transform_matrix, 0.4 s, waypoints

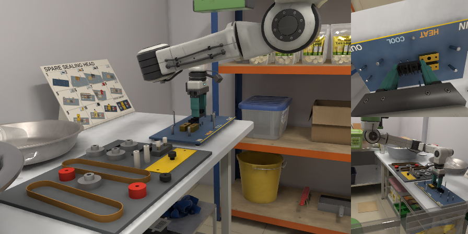R 716 -355 74, 0 1 -100, -1 100 1, 55. Base. Camera 206 779 348, 46 -86 -23, -88 -47 -4
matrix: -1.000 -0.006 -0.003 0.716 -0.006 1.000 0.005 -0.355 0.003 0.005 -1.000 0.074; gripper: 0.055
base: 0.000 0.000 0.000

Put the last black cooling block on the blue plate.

matrix: -1.000 -0.018 0.001 0.715 -0.018 1.000 -0.001 -0.372 -0.001 -0.001 -1.000 0.057; gripper: 0.045
